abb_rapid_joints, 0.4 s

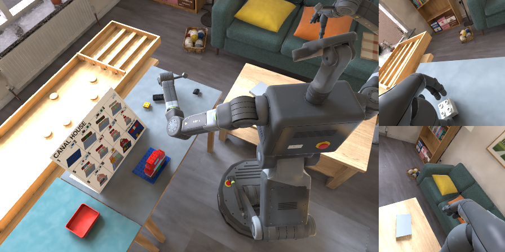R joints 100 47 -65 114 -106 101 -119, 454 -182 421, 0 0 -100, 100 0 0, 96, tips 15 -12 123, 21 106 124, 4 106 125, -13 107 122, -28 104 102. L joints 17 48 -4 75 44 -56 5, 498 531 28, -1 0 -100, -98 -21 1, 43, tips 15 -17 125, 24 -76 126, 6 -76 125, -10 -40 66, -22 -39 60. Torso joints 313. Base. Camera -509 416 1207, 53 1 -85, -5 -100 -4
T_ROB_R: MoveAbsJ [100.5,46.9,-64.8,113.6,-105.8,100.8,-118.8], vmax, fine, tool0;
T_ROB_R: g_MoveTo 96.0;
T_ROB_R: Set_thumb [14.9,-12.0,123.1];
T_ROB_R: Set_index [21.1,105.6,124.2];
T_ROB_R: Set_middle [3.9,106.3,125.3];
T_ROB_R: Set_ring [-12.5,106.7,121.6];
T_ROB_R: Set_little [-28.1,104.4,102.2];
T_ROB_L: MoveAbsJ [16.9,47.6,-3.5,75.2,44.0,-56.1,4.6], vmax, fine, tool0;
T_ROB_L: g_MoveTo 43.3;
T_ROB_L: Set_thumb [15.2,-17.3,124.7];
T_ROB_L: Set_index [24.0,-75.5,125.9];
T_ROB_L: Set_middle [6.1,-75.7,125.3];
T_ROB_L: Set_ring [-9.6,-40.5,65.6];
T_ROB_L: Set_little [-21.6,-38.7,59.8];
Set_torso [312.7];
Set_base [0.0,0.0,0.0];

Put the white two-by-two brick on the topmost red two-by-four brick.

T_ROB_L: MoveAbsJ [16.9,47.1,-3.8,74.2,43.7,-55.1,4.2], vmax, fine, tool0;
T_ROB_L: Set_thumb [15.3,-17.3,124.7];
T_ROB_L: Set_ring [-9.6,-40.5,65.0];
T_ROB_L: Set_little [-21.4,-38.6,59.8];
Set_base [0.0,0.1,0.0];
